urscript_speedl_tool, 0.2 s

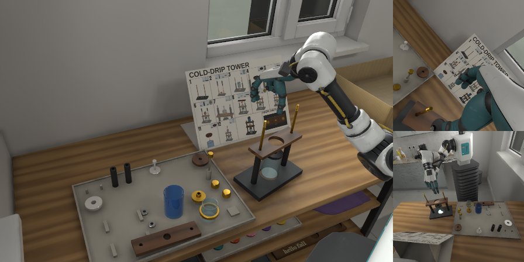R 225 519 844, 0 100 0, -67 0 74, 73, tips 15 3 125, 24 90 125, 6 91 126, -10 40 66, -22 39 59. Base. Camera 825, 2 60 80, 100 -4 0

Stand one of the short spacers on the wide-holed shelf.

speedl(in_tool([0.010, 0.009, 0.004, 0.01, -0.01, 0.00]), a=5)
rq_move(63)
set_thumb([0.000, 0.000, 0.000])
set_index([0.000, 0.000, 0.000])
set_middle([0.000, 0.000, 0.000])
set_ring([0.000, 0.000, 0.000])
set_little([0.000, 0.000, 0.000])
set_base([0.081, 0.121, 0.46])
